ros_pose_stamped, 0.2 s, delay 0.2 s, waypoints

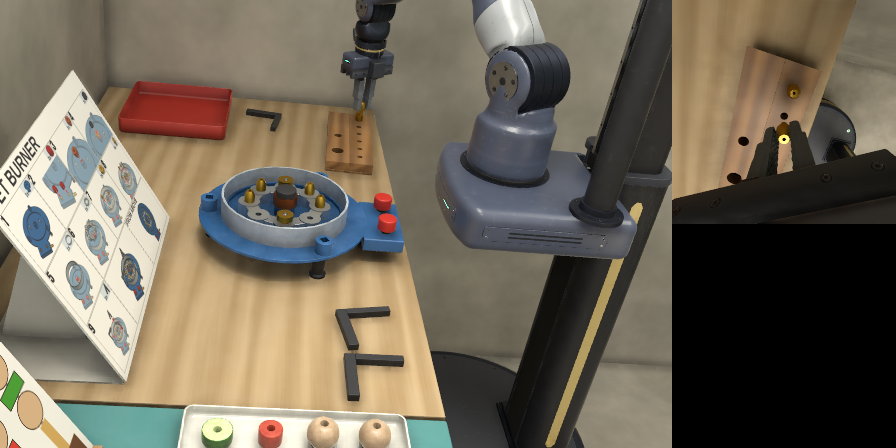R 290 -380 81, 0 0 -100, -85 -52 0, 16. Base. Camera 486 1201 701, -9 -86 -51, -99 4 11
pose: {position: {x: 0.2903, y: -0.3800, z: 0.0814}, orientation: {x: 0.872, y: -0.490, z: 0.000, w: 0.000}}
gripper: {position: 0.0163}
base: {forward: 0.0000, left: 0.0000, turn_left: 0.000}

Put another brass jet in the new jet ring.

pose: {position: {x: 0.2927, y: -0.3792, z: 0.0862}, orientation: {x: 0.874, y: -0.487, z: 0.003, w: 0.000}}
gripper: {position: 0.0002}
base: {forward: 0.0002, left: 0.0002, turn_left: 0.001}
